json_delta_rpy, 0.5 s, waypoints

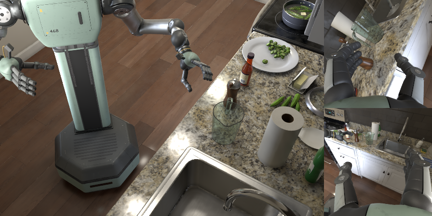R 434 -99 290, 40 89 -22, 91 -36 21, 126, tips 0 -75 145, 23 74 147, 0 74 147, -23 74 147. L 385 516 96, 93 15 -33, -14 -69 -71, 80, tips 0 50 145, 23 -48 147, 0 -48 147, -23 -48 147. Camera 1427 126 1154, -65 14 -74, 21 98 1

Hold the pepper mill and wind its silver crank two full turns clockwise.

{"right": {"position": {"x": 0.0, "y": 0.0, "z": -0.1}, "rotation": {"roll": 0.0, "pitch": -0.1, "yaw": 0.0}}, "left": {"position": {"x": -33.1, "y": 88.2, "z": -24.4}, "rotation": {"roll": -45.9, "pitch": -14.1, "yaw": 26.2}, "grip": 0.64, "thumb": {"thumb_x": 0.0, "thumb_y": 0.1, "thumb_z": -0.1}, "index": {"index_x": 0.0, "index_y": -0.3, "index_z": 0.0}, "middle": {"middle_x": 0.0, "middle_y": -0.3, "middle_z": 0.0}, "ring": {"ring_x": 0.0, "ring_y": -0.3, "ring_z": 0.0}}}
